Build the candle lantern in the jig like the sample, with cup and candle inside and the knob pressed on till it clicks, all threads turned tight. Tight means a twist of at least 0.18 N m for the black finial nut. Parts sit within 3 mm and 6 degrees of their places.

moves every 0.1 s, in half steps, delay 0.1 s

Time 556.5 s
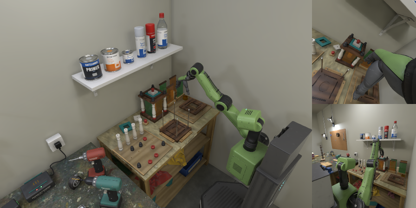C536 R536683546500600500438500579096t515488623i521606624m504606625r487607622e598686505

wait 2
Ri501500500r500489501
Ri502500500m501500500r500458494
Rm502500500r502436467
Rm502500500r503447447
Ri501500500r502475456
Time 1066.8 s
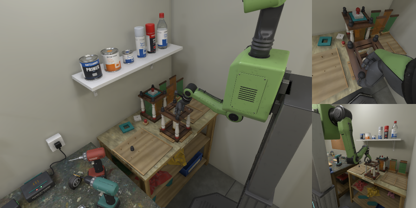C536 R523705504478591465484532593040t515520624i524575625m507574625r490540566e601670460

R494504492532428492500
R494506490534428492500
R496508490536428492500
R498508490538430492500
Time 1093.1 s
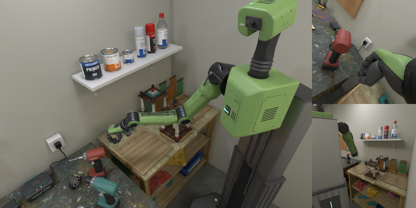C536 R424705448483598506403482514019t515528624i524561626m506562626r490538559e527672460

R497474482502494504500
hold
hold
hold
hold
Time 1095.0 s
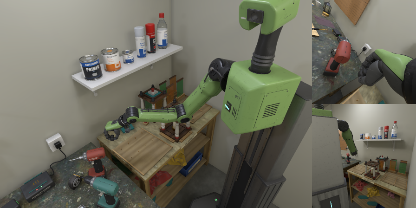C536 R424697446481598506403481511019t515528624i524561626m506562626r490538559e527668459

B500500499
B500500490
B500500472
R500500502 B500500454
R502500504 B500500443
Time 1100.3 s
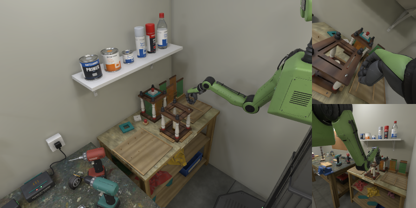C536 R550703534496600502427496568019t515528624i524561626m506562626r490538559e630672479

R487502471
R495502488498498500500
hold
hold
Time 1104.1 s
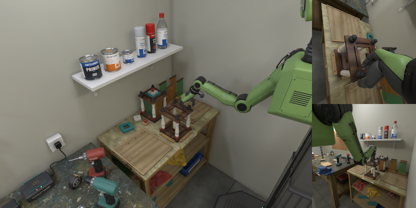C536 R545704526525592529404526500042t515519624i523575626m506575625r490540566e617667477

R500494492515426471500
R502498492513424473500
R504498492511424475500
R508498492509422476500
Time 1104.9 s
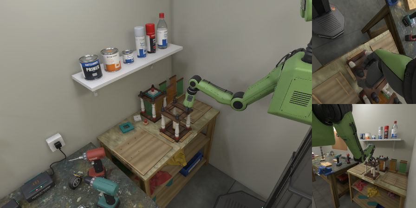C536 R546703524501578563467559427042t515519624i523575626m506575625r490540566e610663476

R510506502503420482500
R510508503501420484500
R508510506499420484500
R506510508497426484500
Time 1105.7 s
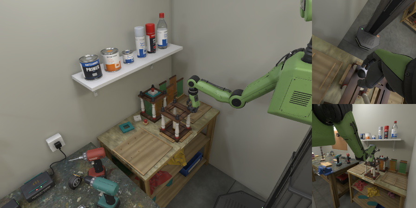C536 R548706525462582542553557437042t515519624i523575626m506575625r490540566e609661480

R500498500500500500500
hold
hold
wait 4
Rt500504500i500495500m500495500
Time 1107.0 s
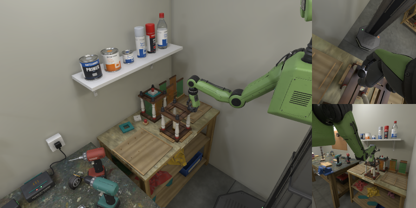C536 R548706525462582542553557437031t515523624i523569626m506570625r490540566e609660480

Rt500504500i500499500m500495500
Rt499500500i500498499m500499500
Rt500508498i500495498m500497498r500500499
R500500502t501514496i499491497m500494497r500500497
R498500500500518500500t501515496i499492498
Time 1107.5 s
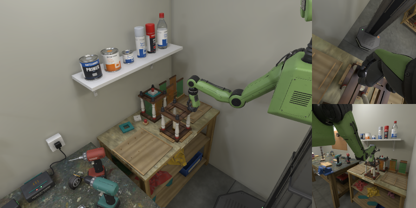C536 R548706525462582542553557437025t515525624i524565625m506566625r490540566e609661480

R496500498500550500500m500493498r500500497
R492500496500582500500r500500497
R488500497500604498500t503516496i499493498m500492497r500500497
R488500499500614498500t505518495i499492498m499491497r500500497
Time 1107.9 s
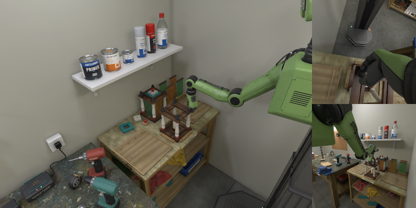C536 R547706525483583554523556421023t513526624i524563625m506565625r490540562e606659480

R488500503502618498500t505520494m499490496r500500497
R488500505502618500500i499492498
R490500508504618500500r500501498
R495500510504618500500t506520494r500501498
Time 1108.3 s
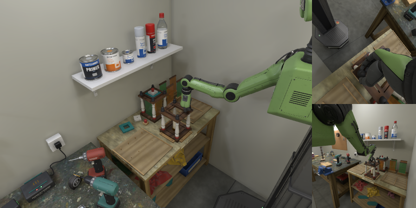C536 R546706525530582549457557430022t513526624i524562625m505564624r490540559e600652483

R497500512502618500500
R499500512502618500500
R503500514502618500500i498492497r500501499
R507500514502618500500
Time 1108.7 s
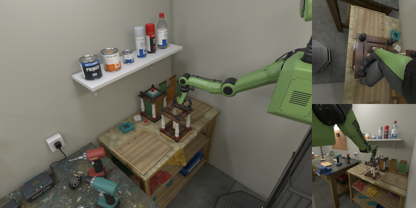C536 R545706526557581510419558487022t513526624i524562625m505564624r490541557e598646488

R509500512502618500500
R512500509502618500500t507520494r499502499
R514500507502618500500
R516500505500618500500
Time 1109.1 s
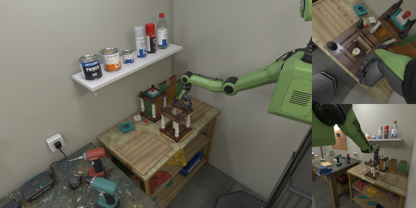C536 R545706527545582465437557553022t513527624i524563625m505565625r490543556e600646492

R516502503500618500500
R516502499500618500500
R516500497500618500500
R516500493500618500500
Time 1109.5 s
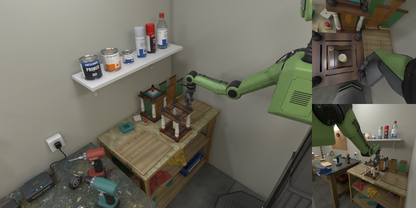C536 R547706528502583444498556583022t514527624i524563625m505565625r489544555e607653491

R514500491500618502500t506519494i498489497
R511500489500618502500
R507500488498618502500
R505500486498618502500
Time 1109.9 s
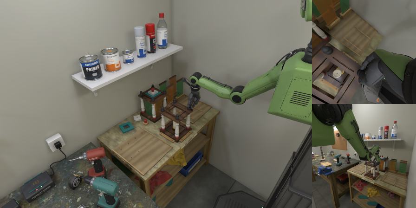C536 R548706527458583463561556556021t516527624i524563625m505563624r489544555e612659487

R501500486496618502500t504520494m501493498
R499500486496610502500
R497500488498598502500
R498500492498570502500
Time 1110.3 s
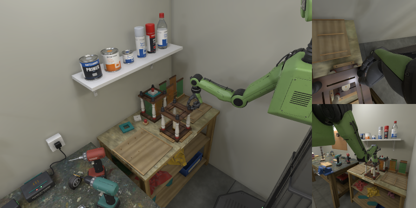C536 R548706526443582504582557494021t515526624i524562625m506563624r489544555e613662483

R498502496498536500500
hold
hold
R498502500500498502500t504516496i499493498m500495498
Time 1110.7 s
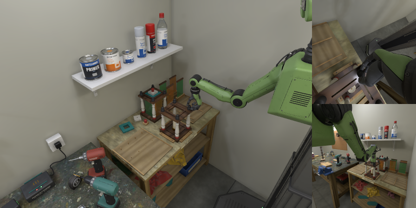C536 R548706526446582517578557474021t515526624i524562625m506563624r489544555e612662482

Rt501505499i500498499m500498499
Rt500499500i500501500m500501500
Rt500498500i500502500m500503500
Rt500497500i500503500m500504500
R500500500t500496500i500504500m500505500
Rt500495500i500509500m500506501r500498504
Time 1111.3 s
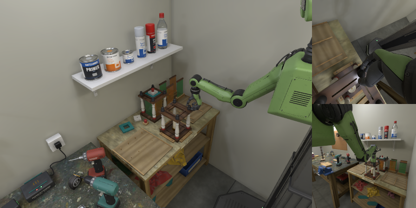C536 R548706526445582517578557475027t515523624i524565625m506566624r489544555e612662481

Rt500497500i500507500m500505501r500499505
Rt500499500m500504501r501497507
Rr501498507
R500500500500494500500t500501500r500499505
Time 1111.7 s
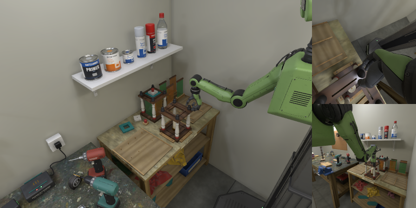C536 R548706526445582517578557475038t515520624i524573625m506572625r490541563e612662481

R500500504500466500500r500500503
R500500508502434500500
R501500512502406500500
R499500514502390498500r500500501
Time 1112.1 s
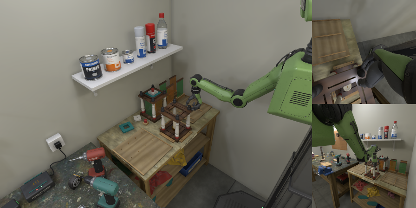C536 R548706526443582499582557502037t515521624i524573625m506573625r490541565e613662482

R495500512502384498500
R491498510502382498500
R490500508500382498500
R488500507500382498500
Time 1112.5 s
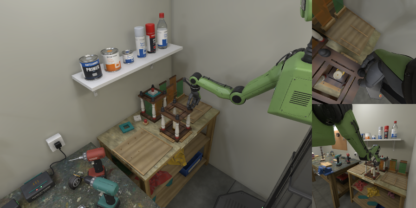C536 R548706527463583457554556563037t515521624i524573625m506573625r490541566e612660487

R488500505500382498500
R486498501500382498500
R486498497498384498500
R486500495498384498500
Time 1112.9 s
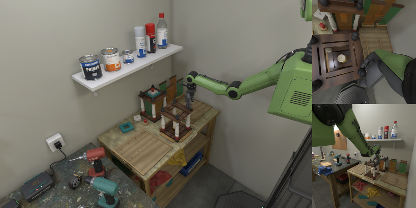C536 R547706527509583445489556582037t515521624i524573625m506573625r490541566e607653491

R488500493498382500500
R492500490500382500500
R493500488498382500500
R495500486498382498500
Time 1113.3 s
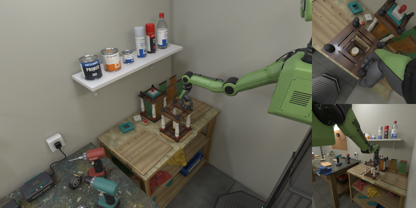C536 R546706527549582470432557546037t515521624i524573625m506573625r490541566e601647492

R497498486498382500500
R501500486498382500500
R503502486498382500500
R505500488498382500500
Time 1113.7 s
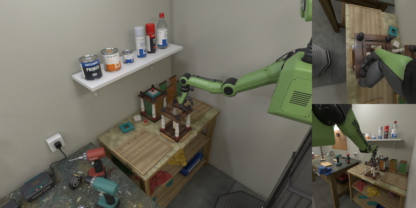C536 R546706526555581517422558478037t515521624i524573625m506573625r490541566e598646489

R509500490498382500500
R512498491498382500500
R514500495498384500500
R514500497498384500500
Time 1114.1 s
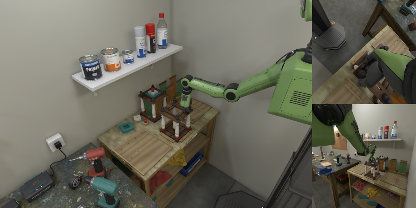C536 R546706525524582552465557426037t515521624i524573625m506573625r490541566e601652484

R514500501498382500500
R514500505500384502500
R512500507500396502500
R510500505500414500500
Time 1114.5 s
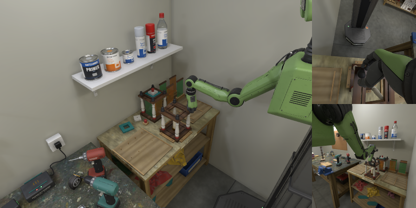C536 R547706525477582552531557424037t515521624i524573625m506573625r490541566e606659480

R504500506500448500500
R500502504500480500500
hold
R500500500
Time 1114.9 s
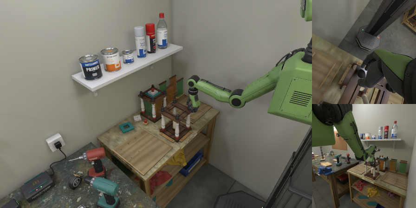C536 R548706525462582542554557438037t515521624i524573625m506573625r490541566e609661480

Rt500504500i500497500m500496500
Rt500505500i500496500m500495500
Rm500495500
Rt500504500i500496500m500495500
Rt500499500i500496500m500495500
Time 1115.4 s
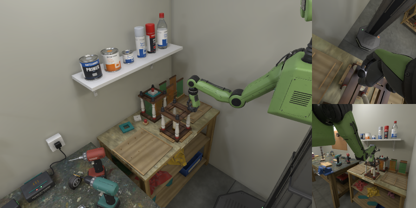C536 R548706525462582542553557438030t515524624i524569625m506568625r490541566e609661480

Rm500495500
Ri500496501m500500499
Ri500496500m500500499
Ri500495500
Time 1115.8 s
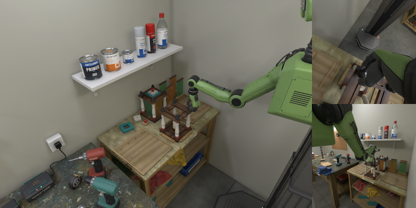C536 R548706525462582542553557437027t515523624i524565626m506565625r490541566e609661480

Rt500505499i499498499m500498499
Rt501510498i499496499m500495499r500500497
Rt501511498
R498500500500506500500t501512497i499494498m500494498r500500497
R496500498500534500500t501513497i499493498m500493498r500500497
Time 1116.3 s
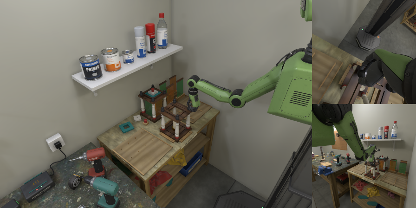C536 R548706525462582542553557437024t515525624i524563625m506565625r490541564e609661480

R494500496500566500500t501514497m500492497r500500497
R490500497500594500500
R486500499500610498500r500500497
R486500501502616498500t504515496
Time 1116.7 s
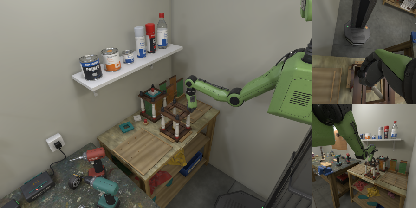C536 R547706525489582555515557419022t513526624i524562625m506564625r490541561e606658480

R488502505502618498500t505517496i499494498m500491497r500501497
R490502506502618500500t505519494i498493497m499490496
R492502508502618500500t505520494m499489496r500501498
R495502510502618500500r500501498
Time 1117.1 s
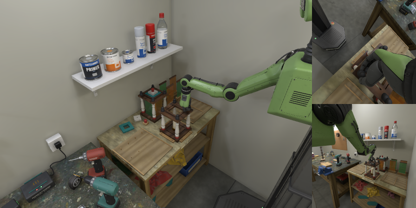C536 R546706525535582545450557435021t513526624i523561624m506564625r490542557e600651484

R499502512502618500500t506520494
R501502514502618500500
R505504514502618500500
R509504514502618500500t505517495i499494498r500501500
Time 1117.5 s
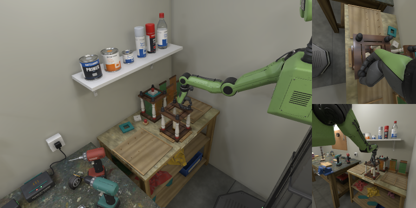C536 R545705526558582505418558496020t513528624i523561624m505564625r490542556e598645489

R513506511500618500500t504511498i500497500m501492497
R514506509500618500500t504505499i500499500m501494497r500500502
R516506507500618500500t504503500i500500501m501495498r500499503
R518506503500618500500r500498504
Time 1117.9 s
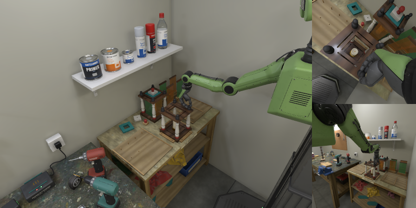C536 R545705527541582461443556560021t514527624i523561625m506565625r490543557e601646492

R520506501500618500500t501504499i500499500m500496499r500499503
R522506497500618500500r500499503
R522504493500618500500
R519506489500618500500
